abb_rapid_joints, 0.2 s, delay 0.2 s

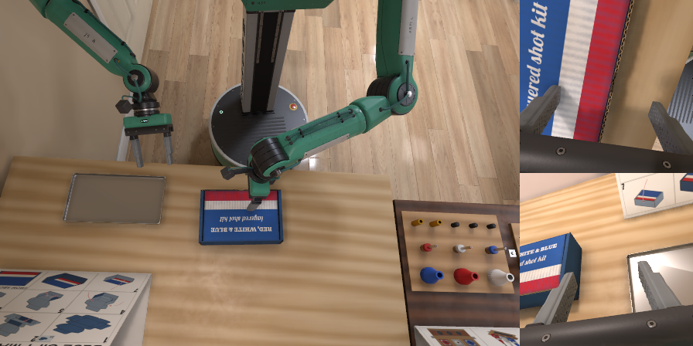R joints -20 78 -15 131 -8 -42 93, 497 -400 1024, 87 2 -50, -6 -99 -14, 70. L joints 59 0 -77 74 57 -81 -24, 577 -151 940, 8 -18 -98, -99 7 -9, 101. Torso joints 780. Base. Camera 821 -217 1791, -32 11 -94, 13 99 7
T_ROB_R: MoveAbsJ [-19.8,78.5,-15.4,131.1,-8.2,-42.3,93.5], vmax, fine, tool0;
T_ROB_R: g_MoveTo 69.7;
T_ROB_L: MoveAbsJ [59.4,0.1,-77.4,74.5,56.5,-81.0,-24.2], vmax, fine, tool0;
T_ROB_L: g_MoveTo 100.5;
Set_torso [779.9];
Set_base [0.0,0.0,0.0];

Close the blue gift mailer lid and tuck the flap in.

T_ROB_L: MoveAbsJ [60.1,0.6,-76.5,75.8,57.6,-82.4,-23.9], vmax, fine, tool0;
T_ROB_L: g_MoveTo 105.5;
Set_base [0.0,0.1,0.0];
